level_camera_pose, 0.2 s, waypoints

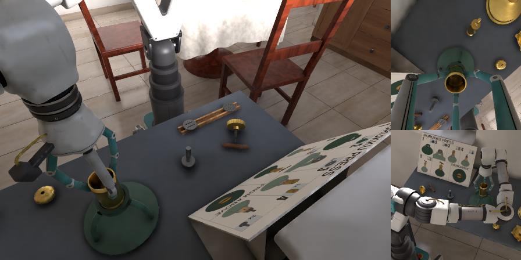R -172 398 215, 0 100 0, -70 0 71, 44, tips 0 -29 198, 24 14 199, -24 15 199. Camera 560, 1 74 67, 100 -2 0
R457600304500600500430500571044t500500500i500500500m500500500

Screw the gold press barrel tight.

R457600304500600500480500598029t500516496i478487493m522487493
